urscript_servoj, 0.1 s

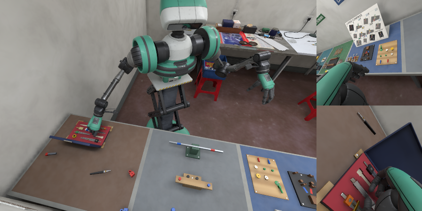R joints -52 5 51 112 35 -37 -15, 75 -594 794, -15 -25 -96, 86 -51 0, 6, tips 18 32 106, 18 62 108, 6 43 74, -10 40 66, -21 39 60. L joints 6 38 24 132 45 -102 11, 397 358 1086, 1 0 -100, -100 0 -1, 96, tips 15 12 123, 21 -106 124, 4 -106 125, -13 -107 122, -28 -104 102. Torso joints 341. Base. Camera 711 -427 1659, -61 28 -74, 40 92 2
servoj([-0.9101, 0.0832, 0.8842, 1.9522, 0.6051, -0.6457, -0.2627]) # right
rq_move(240) # right
set_thumb([0.018, 0.032, 0.106]) # right
set_index([0.018, 0.062, 0.108]) # right
set_middle([0.006, 0.043, 0.074]) # right
set_ring([-0.010, 0.040, 0.066]) # right
set_little([-0.021, 0.039, 0.060]) # right
servoj([0.1075, 0.6696, 0.4105, 2.2974, 0.7904, -1.7824, 0.1850]) # left
rq_move(0) # left
set_thumb([0.015, 0.012, 0.123]) # left
set_index([0.021, -0.106, 0.124]) # left
set_middle([0.004, -0.106, 0.125]) # left
set_ring([-0.013, -0.107, 0.122]) # left
set_little([-0.028, -0.104, 0.102]) # left
set_torso([0.341])
set_base([0.000, 0.000, 0.0000])

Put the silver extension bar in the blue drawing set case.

servoj([-0.9308, 0.0665, 0.8825, 1.9626, 0.6155, -0.6304, -0.2708]) # right
rq_move(241) # right
set_thumb([0.018, 0.031, 0.106]) # right
set_index([0.018, 0.061, 0.108]) # right
set_middle([0.006, 0.044, 0.074]) # right
set_base([0.000, 0.000, 0.0001])
